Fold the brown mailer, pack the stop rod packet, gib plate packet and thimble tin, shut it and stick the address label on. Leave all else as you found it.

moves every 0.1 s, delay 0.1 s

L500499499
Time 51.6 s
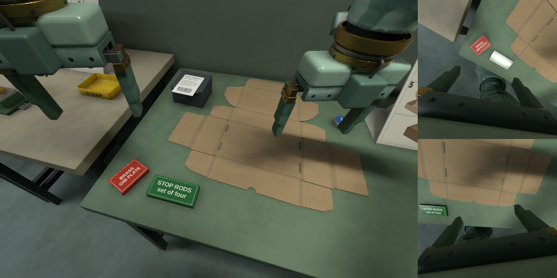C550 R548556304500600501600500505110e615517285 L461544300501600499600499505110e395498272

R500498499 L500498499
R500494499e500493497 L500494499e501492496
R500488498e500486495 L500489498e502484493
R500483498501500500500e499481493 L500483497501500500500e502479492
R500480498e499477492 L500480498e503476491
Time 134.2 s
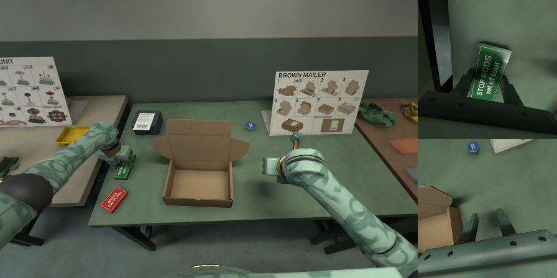C550 R557629331503584554600499495040e602603250 L411666350501600500600499496055e411583284

hold
hold
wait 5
L500481500
L500462500
L500453498500501500500
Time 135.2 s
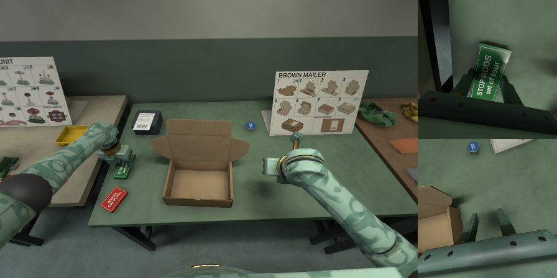C550 R557629331503584554600499495040e602603250 L411661350501600500600499496054e406582282

L504457494500504500500
L512471485500510500500
L521487476499515500500
L526495471499518500500
L528496471500519500500
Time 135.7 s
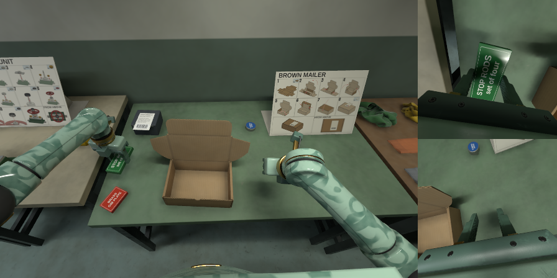C550 R557629331503584554600499495040e602603250 L418646343500600501598500479054e396581274

L529495473500519499500
L530494474499519499500
L531493475499519500500
L532492477499519500500
L533492479499519500500
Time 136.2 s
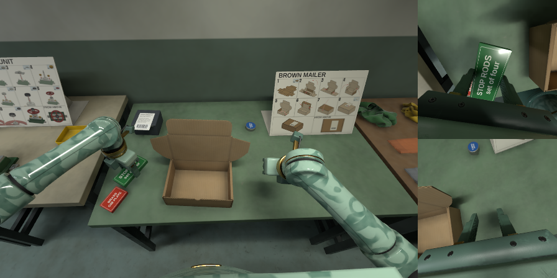C550 R557629331503584554600499495040e602603250 L434643330501600501585500447054e394582270

L534492482500519500500
L535492484500519500500
L536492485500519500500
L536493488500519500500
L537494490500519500500
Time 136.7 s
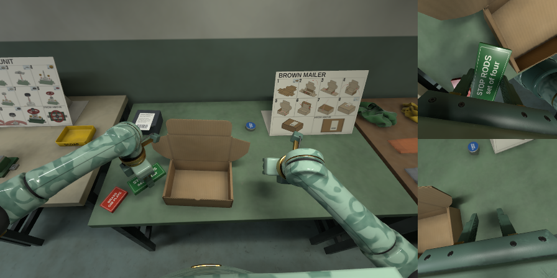C550 R557629331503584554600499495040e602603250 L452639321501600500562500421054e399584274

L537495493500519500500
L537497496500518499500
L537500499499518499500
L537502501500519500500
L538504505500519500500
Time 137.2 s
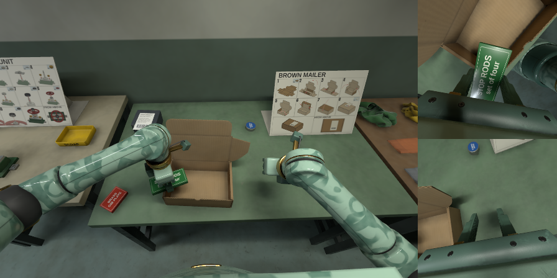C550 R557629331503584554600499495040e602603250 L472638319501600499531499405054e413587281

L538507508500519500500
L538511512500518499500
L536516513501517499500
L523527509501511500500
L509537503
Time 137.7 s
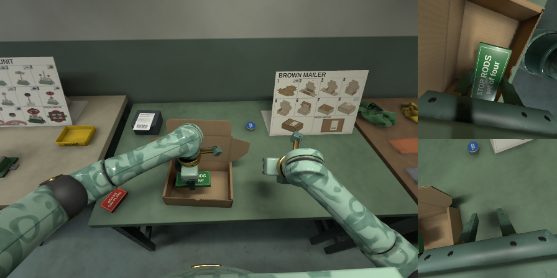C550 R557629331503584554600499495040e602603250 L491644324501600499498499400054e432589286

L500541500
L498537500501500499500
L499530500
L499521499500500500512
L499511499
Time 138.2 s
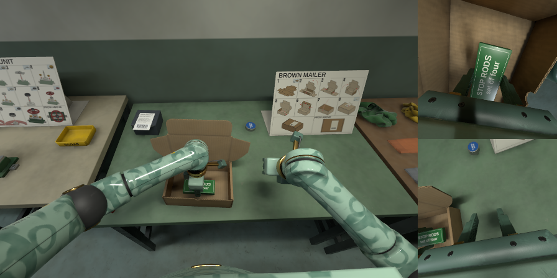C550 R557629331503584554600499495040e602603250 L492663325501600499496499400054e437594282

hold
hold
hold
hold
L500478500
L499457500
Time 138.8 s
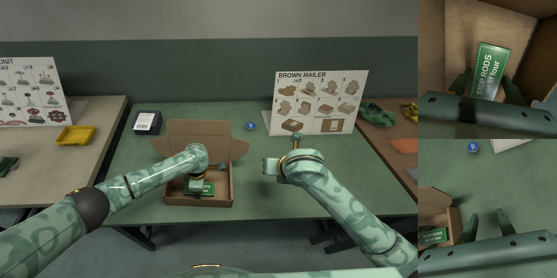C550 R557629331503584554600499495040e602603250 L492664324501600499496499400066e436594282

L493450499501498500500
L486454497500495500506
L472468494499490500500
L458483490499485500506
L450492488500482500500
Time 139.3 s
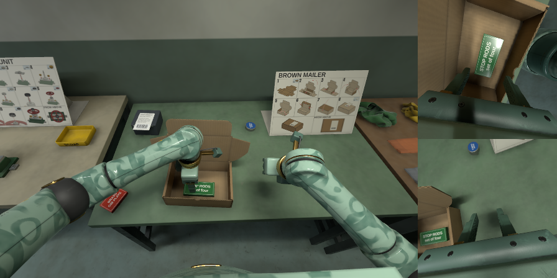C550 R557629331503584554600499495040e602603250 L484643323501600500507500400078e420589283

L448495488500480501506
L448498490499479501500e458496479
L447499492499477500504e461495476
L447502493499476500500
L447503495499476501500
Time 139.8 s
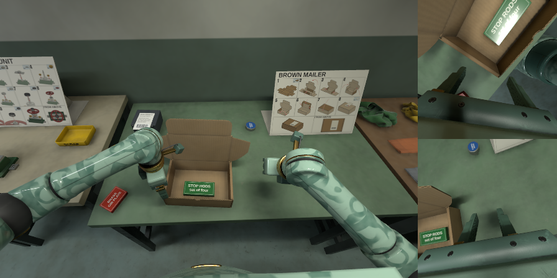C550 R557629331503584554600499495040e602603250 L457640317501600500544500410088e398586271

L449505496499476501500
L450506496500475500500
L449507496500476500500
L448507496500477500500
L449506496500478500500
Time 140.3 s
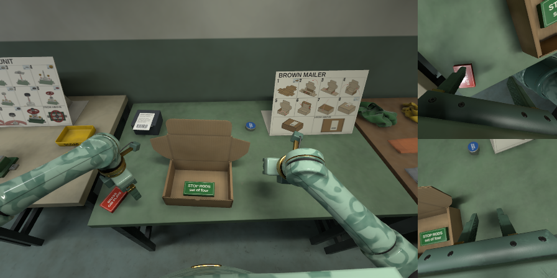C550 R557629331503584554600499495040e602603250 L430644315501600500578499438088e384579258

L452505496500480501500
L471503497500488501500
L490501499
hold
L501500500500500500500
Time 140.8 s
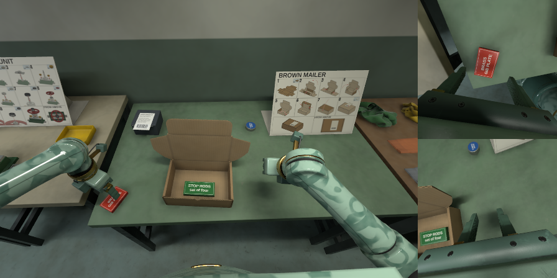C550 R557629331503584554600499495040e602603250 L414645314501600500591500458088e379575253

hold
L500501500
L500509500
L499518500500500500497
L499523500
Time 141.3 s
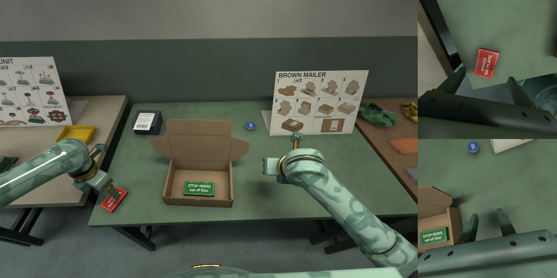C550 R557629331503584554600499495040e602603250 L413648314501600500591499458088e380577253

L499523500
L499523500
L500523500500501500500
L500522501
L499521500
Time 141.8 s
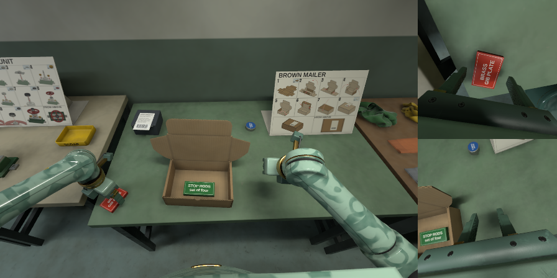C550 R557629331503584554600499495040e602603250 L413661314501600499591499458085e384583254

L499513500
hold
hold
L500499500500500500495
hold
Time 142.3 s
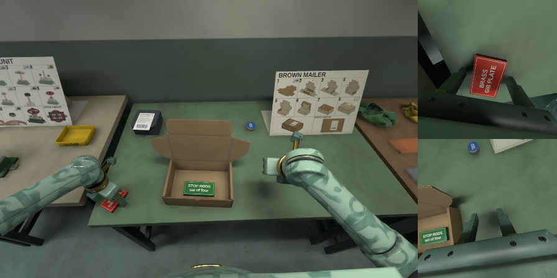C550 R557629331503584554600499495040e602603250 L413665314501600500590499457080e385584254

L500500500500500500495
hold
L500499500500500500495
hold
L500499500500500500495
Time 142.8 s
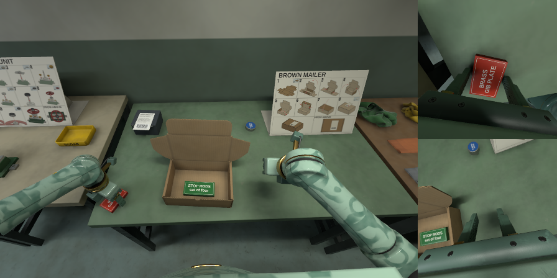C550 R557629331503584554600499495040e602603250 L413665315501600499590499457070e386584254

hold
L500500499500500500495
hold
L500500500500500500495
hold
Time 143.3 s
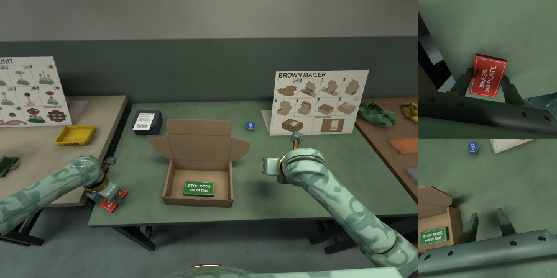C550 R557629331503584554600499495040e602603250 L413665315501600499590499457058e385584254

L500500500500500500495
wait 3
L500480500
L500461500
L503452501500501500500
L509455501500504500500
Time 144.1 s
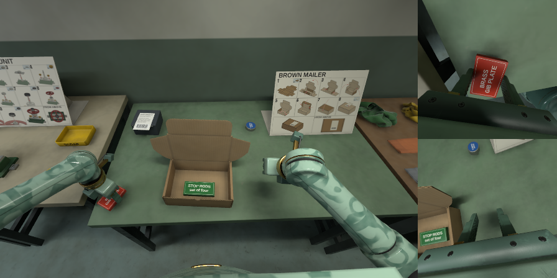C550 R557629331503584554600499495040e602603250 L413655314501600500590499457057e381579253

L524467503500510500500
L538481504500516500500
L544489504500520500500
L542491502500520500500e518513517
L540491500500520500500
